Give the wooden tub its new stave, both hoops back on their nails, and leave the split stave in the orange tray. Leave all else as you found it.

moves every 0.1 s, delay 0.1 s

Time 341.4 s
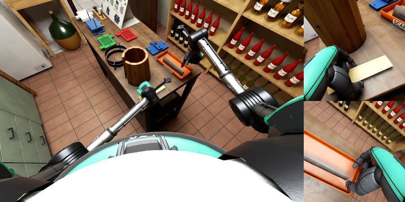C563 R549634380470595493573528563022t515521625i515572625m506544574r490540566l479539559e575585286 L500652342528594520559500419024t515482624i515430626m506457574r490460566l479460559e443601248 E492562

Li500505499
Lt501485497i502514496m500500498r500499498l500500498
Lt501475494i503523492m500500497r500500497
R499498499 L500499500t502471492i504525491m500500497l500500497
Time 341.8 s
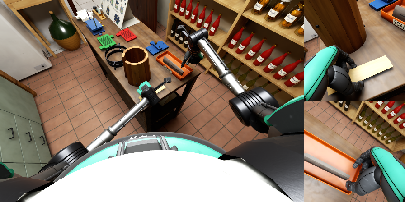C563 R549634380470595493573528563022t515521625i515572625m506544574r490540566l479539559e575585286 L500652342528594520559500419021t515481624i516433625m506457573r490460565l479460559e443601248 E492562

R497495498500499502500 L500497500t502471492i504526491m500500497r500500497
R494490495500498505500 L500493500t502475493i503523492m500500497r500500497l501499498
R490483491499497508500 L500487500t501484497i500515496m500500497r500500497l501499498
R487478488499495511500 L500480500t502488498i500512497m500500497r500500497l501499498
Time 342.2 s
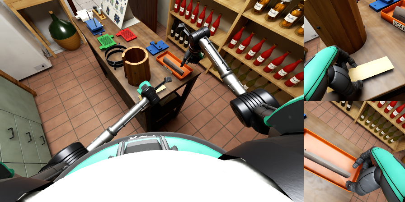C563 R547631378466594493571531564022t515521625i515572625m506544574r490540566l479539559e576585285 L500651342528594520559500419019t515479624i516433625m506457570r490460561l479460556e443601248 E492562

R484474486499494513500 L500473500501500500500m500500497l500500498e495499503
R482472486499494515500 L500469500504499499500m500500497r500499497l500500498
R482471485499494515500 L500467499509499498500m500500497l500500498
R482471485499494515500 L499469497513498498500m500500497l500500498
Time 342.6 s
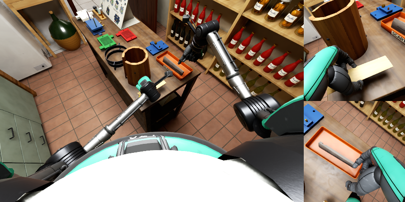C563 R540621373450586488559543569022t515521625i515572625m506544574r490540566l479539559e578587282 L500640342528593524559502420020t515480624i515432625m506457566r491460558l479459553e441601249 E492562

R482471485498494515500 L499469496516497497500t501484497i502515496m500499498r499499498l500499498
R481471486498494515500 L499470496518497497500t501485497i502514496
R481472485498494515500 L498470497519497497500t501483496i502517495m500498499r499499499e489502488
R481472485499494515500 L499471497519497496500t502480495i503519494m500499499r500498499e489501490
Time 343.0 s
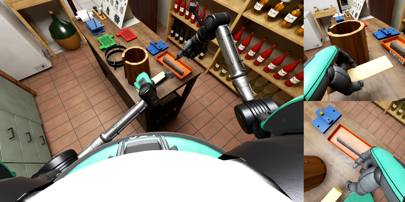C563 R532609367435574483543555572022t515521625i515572625m506544574r490540566l479539559e579588280 L499627341530584545563518424020t515480624i515433625m506456563r490459556l478458551e438602243 E492562

R482472486499494515500 L499470497519497496500t502477495i503522493
R482471486499494515500 L500471496519497497500t502475493i504524491
R481472485498494515500 L499471497519497497500t503473492i504527490
R482473486498494514500 L495475496519497496500
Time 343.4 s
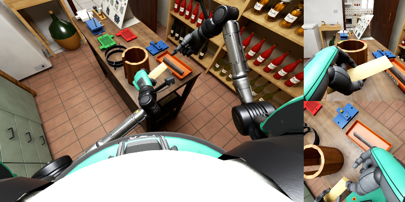C563 R524597360423559476525562574022t515521625i515572625m506544574r490540566l479539559e577590279 L498614341531568567567534434020t515479624i516433625m506455562r490457556l478458551e435602239 E492562

R484476488499495513500e496502500 L489483493519496496500
R487481491500496510500e497501500 L485491492517497497500
R491487493499497507500 L485496492513498498500t502476494i502524492
R495492496499498504500 L489499494508499499500t502478494i501522492
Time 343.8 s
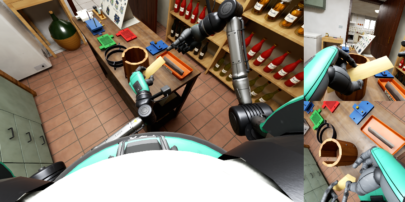C563 R518587356416546470510566575022t515521625i515572625m506544574r490540566l479539559e575591278 L494607339531548582572545447020t515479624i517433625m506455562r490457556l478458551e431602235 E492562

L494501497504499499500t502486497i500514496
Lt502488498i501512497
R500500500
Lt501487498
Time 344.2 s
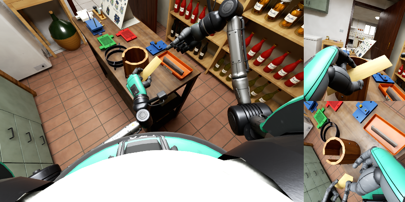C563 R517586355416544469507567574022t515521625i515572625m506544574r490540566l479539559e574591279 L492607338530543585573547450021t516480624i515433625m506455562r490457556l478458551e428602233 E492562

R499501499
R494505497
R488511494498501501500
R481517490497502501500
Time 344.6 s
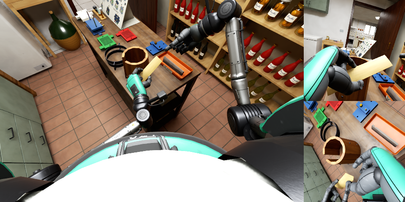C563 R516587354416544469507567574022t515521625i515572625m506544574r490540566l479539559e574591278 L492607338530543585573547450021t516480624i515433625m506455562r490457556l478458551e428602233 E492562

R478520488497502501500
R481518488
R485513490
R491507493
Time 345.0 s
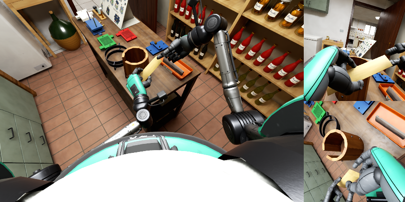C563 R508594350414541469508569572022t515521625i515572625m506544574r490540566l479539559e571595273 L492607338530543585573547450021t516480624i515433625m506455562r490457556l478458551e428602233 E492562

R494505496
Lt500487497
hold
hold
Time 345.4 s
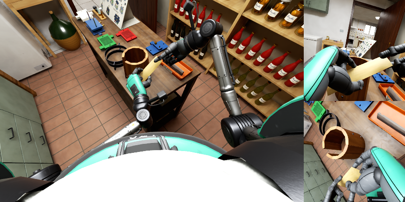C563 R506596349414541469508569572022t515521625i515572625m506544574r490540566l479539559e570596271 L492607338530543585573547450021t516480624i515433625m506455562r490457556l478458551e428602233 E492562

hold
Rt500506500i500495500
hold
Rt500506500i500494500
Rt500505500i500494500
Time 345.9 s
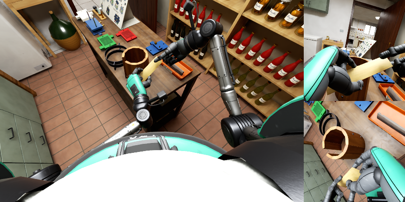C563 R506596349414541469508569572016t515525625i515569626m506544574r490540566l479539559e570596271 L492607338530543585573547450021t515480624i515433625m506455562r490457556l478458551e428602233 E492562

Rt500505500i500494500
Rt500505500i500494500
Rt500505500i501494500
Rt500505500i501494500
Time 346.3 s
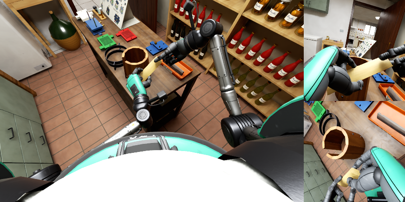C563 R506596349414541469508569572007t515531625i515563626m506544574r490540566l479539559e570596271 L492607338530543585573547450021t515480624i515433625m506455562r490457556l478458551e428602233 E492562

Rt500505500i501494500
Rt500502499i500498499
Rt501506498i501493498m500500499
Rt501512496i502488496m500500497r500500497l500500498
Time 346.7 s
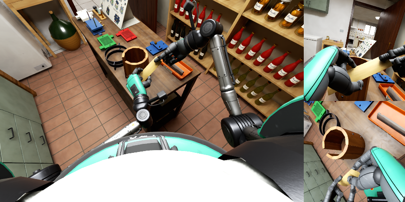C563 R506596349414541469508569572002t515534625i516559626m506544574r490540566l479539559e570596271 L492607338530543585573547450021t515480624i515433625m506455562r490457556l478458551e428602233 E492562

Rt501515495i502485495l501500497
Ri502486494m500500497r500500497
Rt501516495i502485495m500500497r500500497l501501498
Rm500500497r500500497l501500498
Rm500500497l500500498
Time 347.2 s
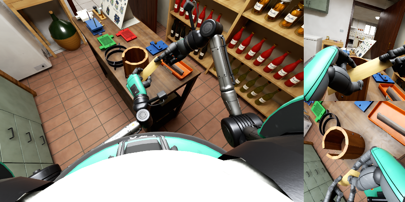C563 R506596349414542469508569572001t515535624i516557625m506544570r490540562l479540556e570596271 L492607338530543585573547450021t515480624i515433625m506455562r490457556l478458551e428602233 E492562

Rt502515495i503485494m500500497r500500497l500500498
hold
Rm500500497r500501497l500501498 Lt500490499i502509498
Lt500497500i501503500
Rm500500497l500501498 Lt500501500i500499500
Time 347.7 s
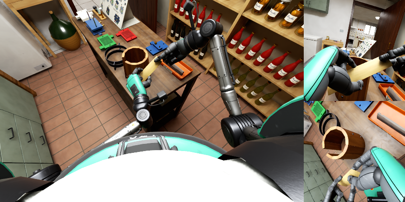C563 R506596349414542469508569572000t515535624i517558626m506544566r491540558l479540553e570596271 L492607338530543585573547450021t515480624i515433625m506455562r490457556l478458551e428602233 E492562

Rr499501499 Lt500501500
Lt500502500i499498500
Lt500502500i500498500
Rm500501499r500502499l500501499 Lt500505500i500493500m500501502r500501501l500501501
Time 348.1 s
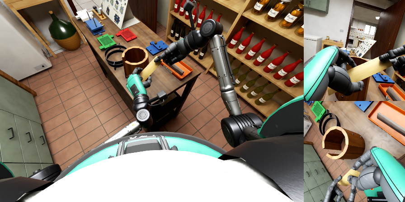C563 R506596349414542469508569572000t515535624i517557626m506544564r490541557l478541552e570596271 L492607338530543585573547450024t515482624i515431626m506455562r490457556l478458551e428602233 E492562

Lt500510500i500487500m500501506r500501502
Lt500510500i500487500r500502506l500502505
Lt500506500m500500506r500501504
Lt500501500m500500506r500503505
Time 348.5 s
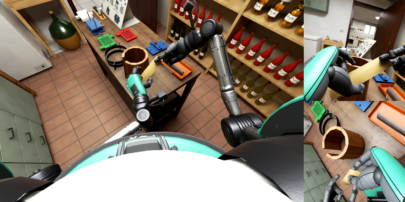C563 R506596349414542469508569572001t514535624i517557626m506545563r490543556l478542551e570596271 L492607338530543585573547450038t515491625i515419626m506456567r490458558l478460552e428602233 E492562

Lt500498500r500502504l501501503
Lm500500504l501501503
L499498496
L497495491r500499501
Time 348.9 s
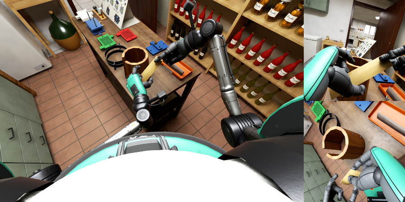C563 R506596349414542469508569572001t514535624i517557626m506545563r490543556l478542551e570596271 L492607338530543585573547450040t515491625i515416626m506456573r490461564l479461557e428602233 E492562

L494491483r500499501l500499501
Rt504515495 L491488477r500499501e484496487
R502499501502499499500 L488487478499502502500r500499501
R505499503504498497500 L485489485498504504500
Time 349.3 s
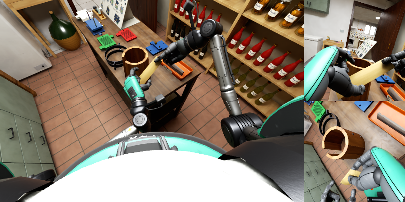C563 R506596349414541469508569572001t514535624i517557626m506545563r490543556l478542551e570596271 L489604332530543585573547450040t515491625i515416626m506456574r490460565l479461559e424601229 E492562

R511499507508496494500 L481492497497507508500
R516499510511495491500 L477495507496509510500
R519499512513494490500 L475496515495510512500
R520500512514494490500 L474497519495511513500
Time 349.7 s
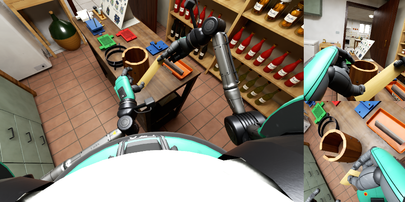C563 R510596351419551470509561579001t515535624i517557626m506545563r490543556l478542551e573594273 L482601329533550580563551442040t515491625i515416626m506456574r490460566l479461559e413597228 E492562

R520500512515493489500 L473497520495512514500
R520499512515493489500 L473497520494512514500
R520499511515493489500 L473497520494512513500e465470517
R520499511514494489500 L474497520494512513500e468468517
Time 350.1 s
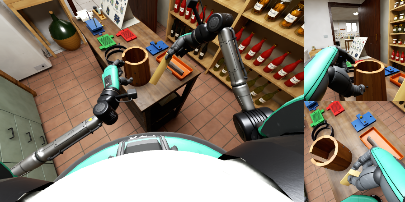C563 R519597356431568475509543590001t515535624i517557626m506545563r490543556l478542551e579591274 L472600337535562570542557429040t515491625i515416626m506456574r490460566l479461559e399588232 E492562

R520500511514494489500 L474497520494512514500e471466516
R520499512515494490500 L474496520494512514500e475466515
R521501511515493490500 L474497520494512514500e478466515
R520501511515493489500 L474498520494511513500e481467514
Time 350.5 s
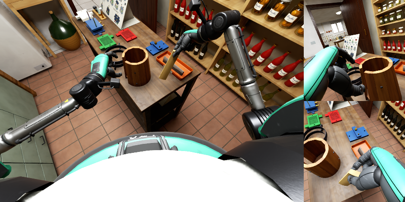C563 R527597361445582485506522597001t515535624i517557626m506545563r490543556l478542551e585589274 L462600344533574559518556419040t515491625i515416626m506456574r490460566l479461559e387574239 E492562

R520500511514493489500 L474497520494512513500
R520500511514494489500 L474497520494512513500
R520501511515494490500 L474497520494512514500
R519500511515493489500 L475497519494512514500
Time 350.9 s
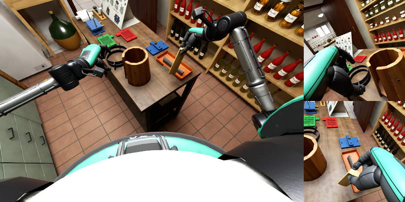C563 R536598366459591497498502600001t515535625i517557626m506545563r490543556l478542551e590587272 L452600352527584548494551414040t515491625i515416626m506456574r490460566l479461559e381561245 E492562

R520501510515493489500 L476497518495511513500
R520501510515494489500 L478497517495510511500
R520501510515494490500 L484498513496508509500
R520501510514493490500 L490498509497505506500
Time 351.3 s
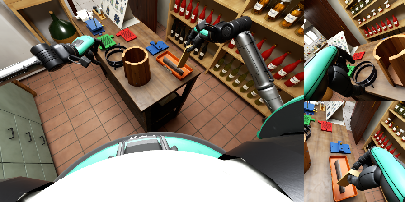C563 R545599371473595514488482598001t516535625i517557626m506545563r490543556l478542551e595585268 L442600359517591538472541413040t515491625i515416626m506456574r490460566l479461559e378550252 E492562

R520502510514493490500 L495500503
R518502509513494490500 L498499501500501501500
R513501507510496493500
R509500504507498495500
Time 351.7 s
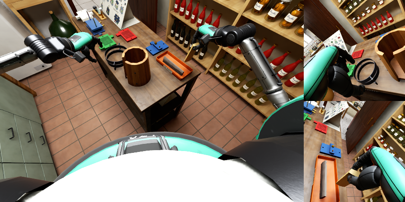C563 R553599376485594530475467591001t516535625i517557626m506545563r490543556l478542551e600583264 L439599362514593535465537414040t515491625i515416626m506456574r490460566l479461559e378547254 E492562

R504500502
hold
hold
hold
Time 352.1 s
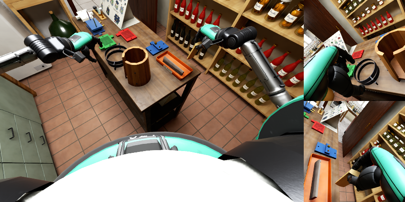C563 R555599377489593536472462588001t516535625i517557626m506545563r490543556l478542551e601583263 L439599362514593535465538414040t515491625i515416626m506456574r490460566l479461559e378547254 E492562

hold
B500502498
R500499500500499500500 B500505496
B501509492
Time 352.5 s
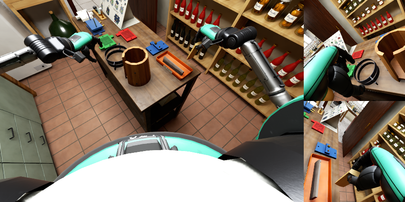C563 R555600377489593536472463588001t516535625i517557626m506545563r490543556l478542551e601583263 L439599362514593535465538414040t515491625i515416626m506456574r490460566l479461559e378547254 E492562

B501513488
B502518484
B502522481
B503526478
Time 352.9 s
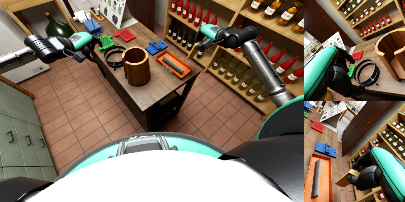C563 R555600377488593535471463588001t516535625i517557626m506545563r490543556l478542551e601582263 L439599362514593535465538414040t515491625i515416626m506456574r490460566l479461559e378547254 E492562

B502529475
B503533471
B504537468
B505541465
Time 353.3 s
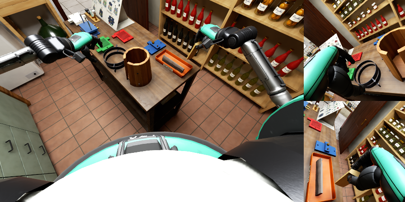C563 R555599377488593535471463588001t516535625i517557626m506545563r490543556l478542551e601582263 L439599362514593535465538414040t515491625i515416626m506456574r490460566l479461559e378547254 E492562

B504544462
B505546459
B506549456
B506552454
